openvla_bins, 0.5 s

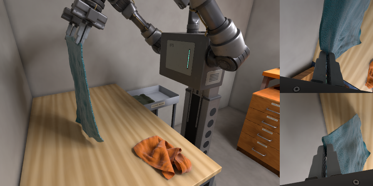R -343 -262 747, -41 90 13, 75 26 60, 4. L -215 -184 556, -41 90 13, 73 24 63, 4. Base. Camera 1320, 0 -92 -39

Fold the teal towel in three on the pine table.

123 130 122 124 131 132 9 115 131 119 121 137 135 8 128 128 128
